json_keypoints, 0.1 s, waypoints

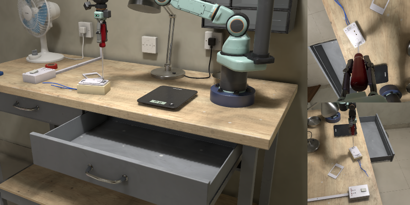R 456 -238 378, 2 -1 -100, -69 -73 -1, 27. Camera 658 1141 617, -27 -90 -35, -96 29 0
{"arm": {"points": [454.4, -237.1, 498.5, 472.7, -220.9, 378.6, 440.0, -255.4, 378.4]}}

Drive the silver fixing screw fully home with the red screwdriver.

{"arm": {"points": [456.8, -237.8, 490.6, 464.4, -231.3, 370.6, 450.3, -245.5, 370.7]}}
